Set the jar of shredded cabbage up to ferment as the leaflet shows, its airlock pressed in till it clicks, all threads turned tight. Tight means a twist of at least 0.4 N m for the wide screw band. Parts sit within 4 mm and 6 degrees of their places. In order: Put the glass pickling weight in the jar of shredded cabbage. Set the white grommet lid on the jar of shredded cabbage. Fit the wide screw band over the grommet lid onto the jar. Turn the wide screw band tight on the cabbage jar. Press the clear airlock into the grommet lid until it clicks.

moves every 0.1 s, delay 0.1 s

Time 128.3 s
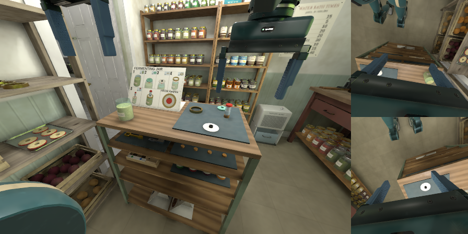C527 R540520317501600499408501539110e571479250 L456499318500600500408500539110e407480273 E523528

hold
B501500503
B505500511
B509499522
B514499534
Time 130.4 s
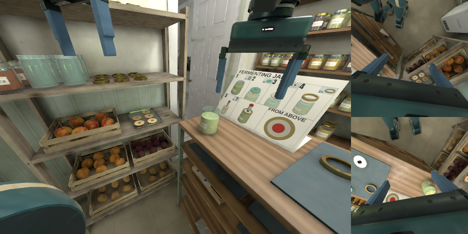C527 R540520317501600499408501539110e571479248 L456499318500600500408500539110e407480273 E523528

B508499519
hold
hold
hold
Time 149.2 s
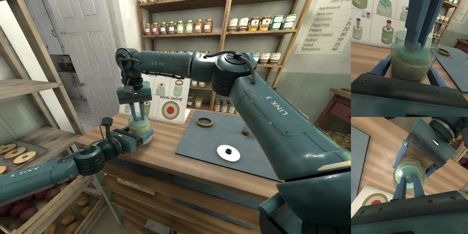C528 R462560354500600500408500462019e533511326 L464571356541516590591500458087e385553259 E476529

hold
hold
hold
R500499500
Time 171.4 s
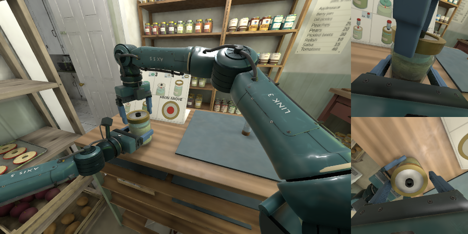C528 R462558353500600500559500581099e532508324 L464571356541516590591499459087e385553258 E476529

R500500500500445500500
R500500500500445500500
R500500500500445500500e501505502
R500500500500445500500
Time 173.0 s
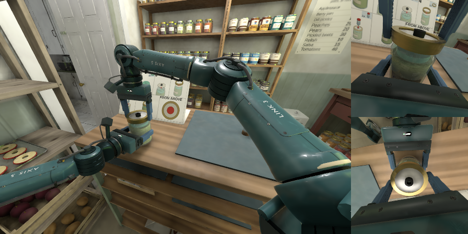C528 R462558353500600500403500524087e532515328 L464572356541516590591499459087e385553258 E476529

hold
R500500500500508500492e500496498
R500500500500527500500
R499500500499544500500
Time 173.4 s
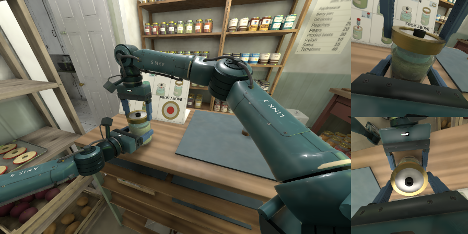C528 R462558353500600500406500533087e532514327 L464571356541516590591499458087e385553258 E476529

R499500500499550500500
R499500500500551500500
R499500500500552500500
R499500500500552501500e500492497
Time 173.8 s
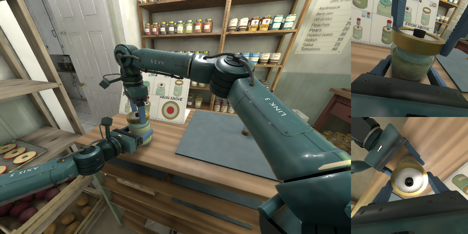C528 R462558353501600500452500588087e532512327 L464571356541516590591499459087e385553258 E476529

R499500500500552501500
R499500500499552500500
R498500501499552500500
R498500501500552501500
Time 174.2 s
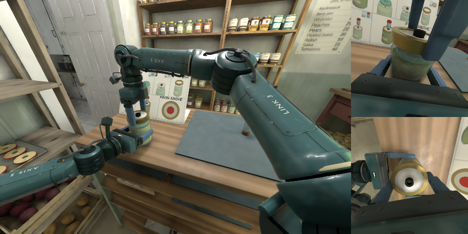C528 R462558353501600500526500597087e532509325 L464571356541516590591499458087e385553259 E476529

R499500501500552501500
R499500501500552501500e499492496
R499500501499552501500
R499500502500552501500
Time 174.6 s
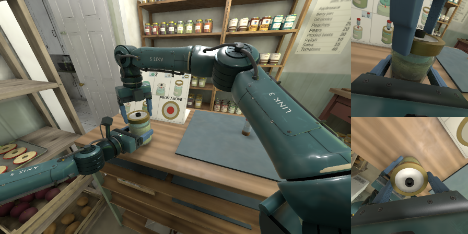C528 R462558353501600500585499553087e532507324 L464572356541516590591500458087e385552259 E476529

R499500502500552501500
R499500502500552501500
R499500502500552501500e498491494
R500500502500552501500
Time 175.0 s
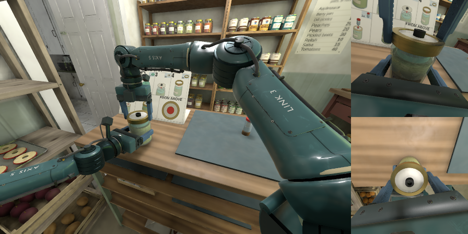C528 R462559353501600500598499480087e531504322 L464572356541516590591500458087e385552259 E476529

R500500502500552501500
R500500502500547501500
R500500502500535500500
R500500502500526500500
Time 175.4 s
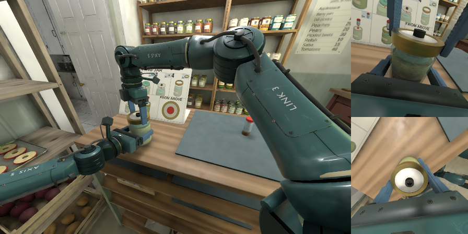C528 R462559353500600500562500421087e530501320 L464572356541516590591500458087e385552259 E476529

R500500502500522500500
R501500502500521501500
R501500501500520501500
R501500501500519500500
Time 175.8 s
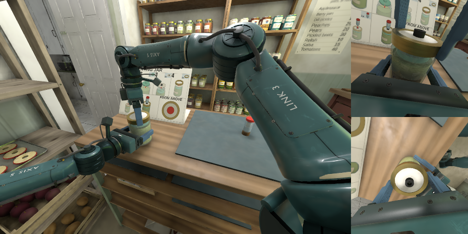C528 R462559353500600500533500405087e530500319 L464572356543516589590499457087e385553258 E476529

hold
R500500501
hold
R500500501
R500500501501504500500
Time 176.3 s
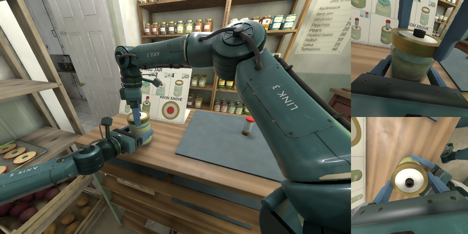C528 R462559353500600500524499403087e529499318 L464572356543516589590499457087e384553258 E476529

R500500501501506500500
R500500501500507500500
hold
hold
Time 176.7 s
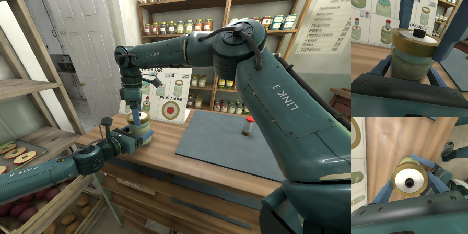C528 R462559353500600500519500402087e529499318 L464572356543516589590499457087e385553258 E476529

R500500501500505500500
R500500501500508500500
hold
hold
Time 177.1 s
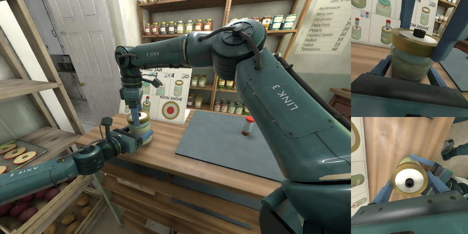C528 R462559353501600500513499401087e529499318 L464572356542516589590499457087e385553258 E476529

hold
R499500501501505501490
R499500501500507501500
R499500501500507500500 L500500500
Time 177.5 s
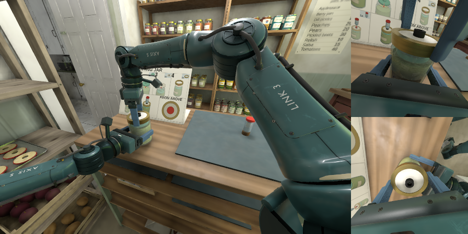C528 R462559353500600500511500401087e529499318 L464572356543516589590499457087e384553258 E476529

hold
hold
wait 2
R500500500500500500500
hold
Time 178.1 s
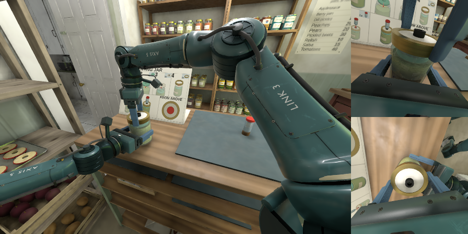C528 R462559353501600500509500400087e529499318 L464572356543516589590499456087e384553258 E476529

hold
hold
R500500500500500500500
hold
hold
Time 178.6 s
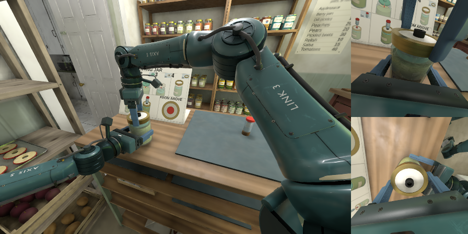C528 R462559353501600500511500401087e529499318 L464572356542516589591499458087e385553258 E476529

hold
R500500500500501500514
hold
hold
hold
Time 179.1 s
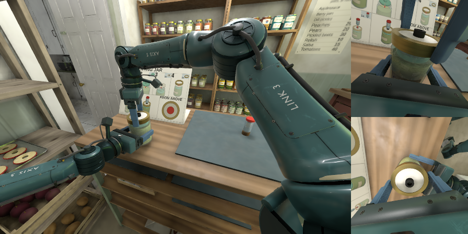C528 R462559353500600500510500401097e529499318 L464572356541516590591499458087e385553259 E476529

R500498500500501500500
R500488501500504501500
R503479501500504501466
R514474501
